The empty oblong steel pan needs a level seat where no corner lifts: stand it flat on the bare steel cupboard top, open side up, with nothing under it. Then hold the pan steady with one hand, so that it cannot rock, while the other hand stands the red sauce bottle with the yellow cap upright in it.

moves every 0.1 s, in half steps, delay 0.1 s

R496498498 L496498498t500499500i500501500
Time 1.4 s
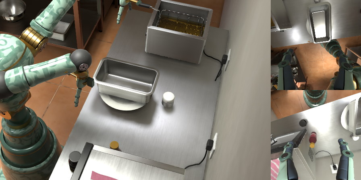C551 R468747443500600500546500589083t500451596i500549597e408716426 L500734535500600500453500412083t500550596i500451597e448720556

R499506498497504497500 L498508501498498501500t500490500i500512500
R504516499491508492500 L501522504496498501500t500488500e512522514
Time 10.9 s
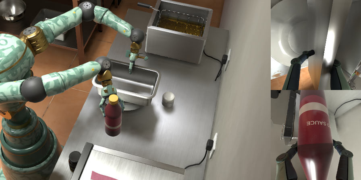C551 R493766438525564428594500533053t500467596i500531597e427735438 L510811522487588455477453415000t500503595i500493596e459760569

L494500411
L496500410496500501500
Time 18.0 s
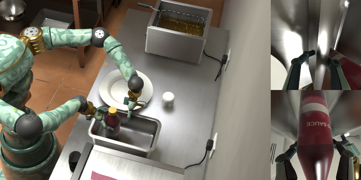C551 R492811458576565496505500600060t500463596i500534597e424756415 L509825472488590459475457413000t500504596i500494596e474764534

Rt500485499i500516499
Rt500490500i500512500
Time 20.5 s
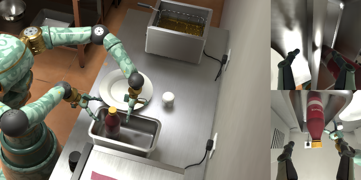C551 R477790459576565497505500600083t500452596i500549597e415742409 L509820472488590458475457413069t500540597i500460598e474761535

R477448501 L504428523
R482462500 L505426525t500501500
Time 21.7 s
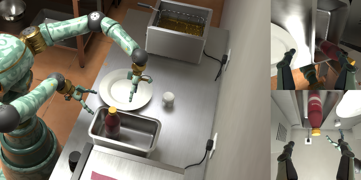C551 R473780459576565496505500600083t500452596i500549597e410735408 L512795481488590458475457413080t500546596i500455597e471750543

hold
hold
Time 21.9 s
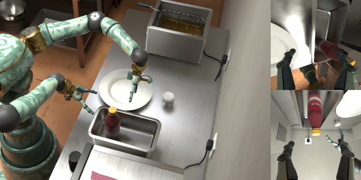C551 R473780459576565496505500600083t500452596i500549597e410735408 L512795481488590458475457413080t500546596i500455597e471750543

hold
hold
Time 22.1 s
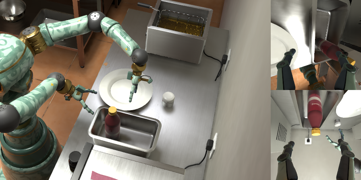C551 R473780459576565496505500600083t500452596i500549597e410735408 L512795481488590458475457413080t500546596i500455597e471750543

done
